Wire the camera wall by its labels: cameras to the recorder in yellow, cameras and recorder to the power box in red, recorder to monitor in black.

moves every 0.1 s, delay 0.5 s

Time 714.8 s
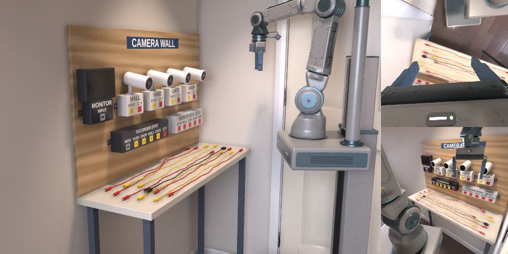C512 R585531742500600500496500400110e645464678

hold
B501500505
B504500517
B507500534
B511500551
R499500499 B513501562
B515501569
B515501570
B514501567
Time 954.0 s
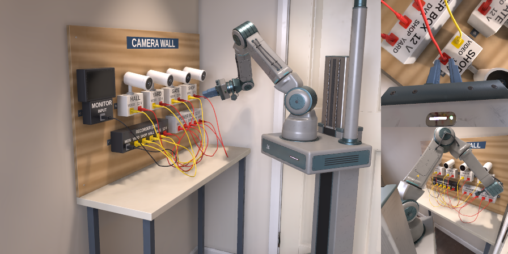C512 R518567785406530513468428438017e563491711

R499500501501500499483
hold
R500500501500500500500
hold
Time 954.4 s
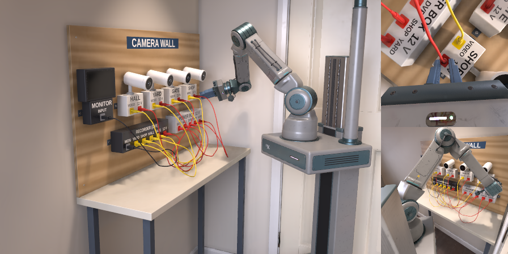C512 R516567785405529514469428439017e562492711

hold
R498500501
R496500501
R494500502
R492501503
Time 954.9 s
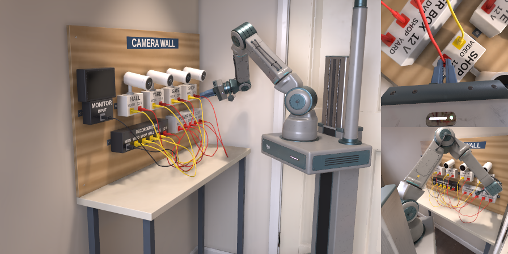C512 R516567785406530514468428438004e562492711

R490501505
R489501505
R488501505
hold
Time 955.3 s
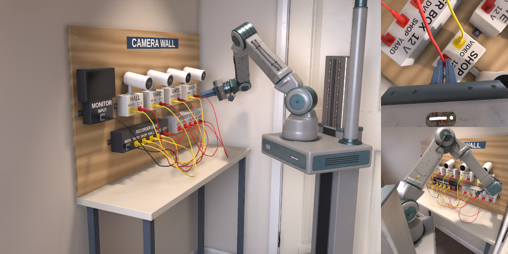C512 R516567785406530513468428438004e562492711

hold
R488502504
R488502503
hold
R488502503
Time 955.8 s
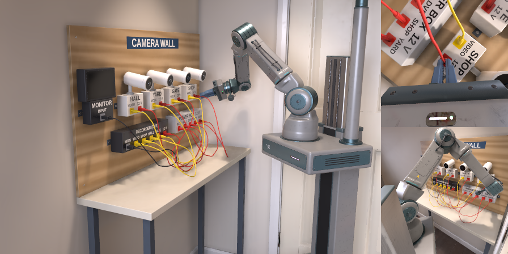C512 R516567786406531513468428438004e562492712

hold
hold
R488502503
R488503502
hold
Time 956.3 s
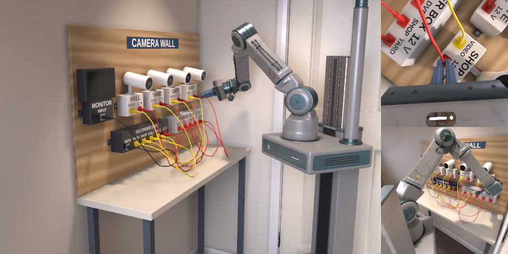C512 R516567786406530513468428438005e562492711

hold
hold
hold
hold
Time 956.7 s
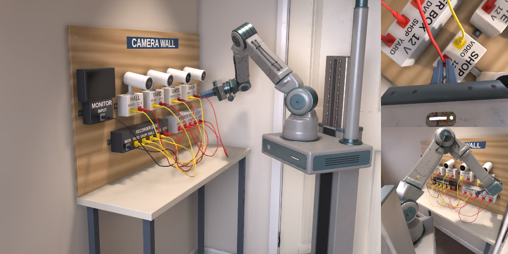C512 R516567786406530513468428438005e562492711

R495500501e496502498
R501499500
R502499499
R502499499
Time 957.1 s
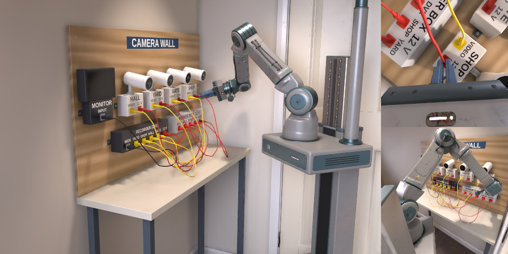C512 R516567785406530513468428438005e562492711

R502499500
hold
hold
R501500500
R501500500500500500515
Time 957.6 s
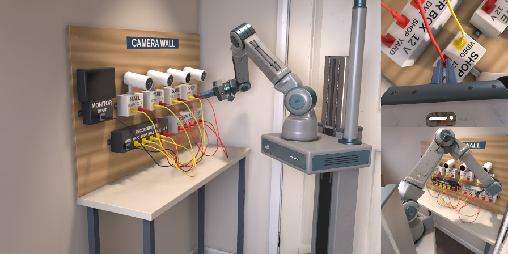C512 R516567785406530514468428438005e561492710

R501500500
hold
R499500499
R501499498
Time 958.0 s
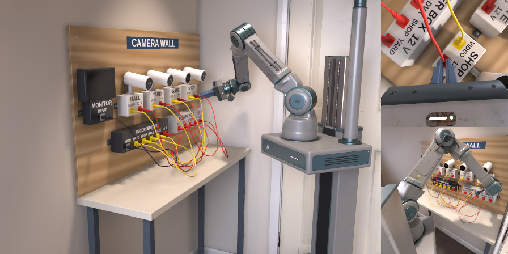C512 R516567785406530514468428438005e561492711

R517495494
R534489490500500500515
R545485483
R547485477
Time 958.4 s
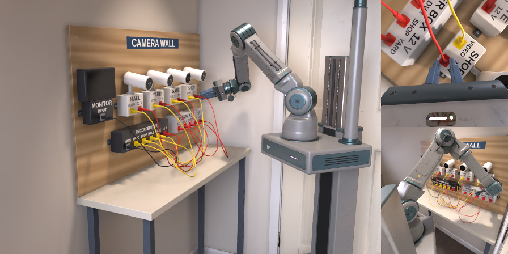C512 R516567786406530514468428438020e562492711

R546485474e524479488
R545485474
R540487476
R532490480
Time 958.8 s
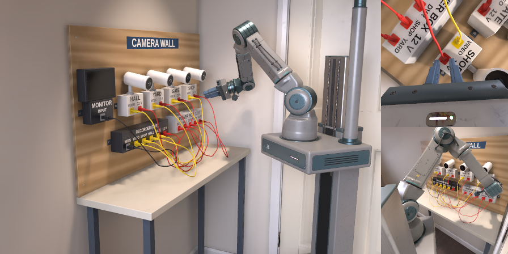C512 R526564782406530514468428438035e568487709

R518494489
R506498496
hold
hold
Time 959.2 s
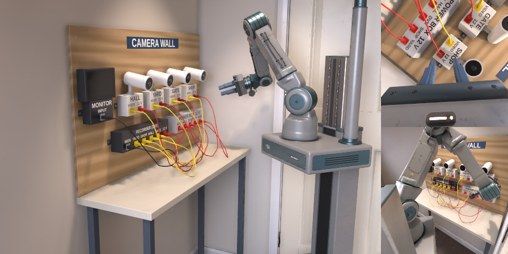C512 R546558772406530514468428438035e579478704

hold
hold
hold
hold
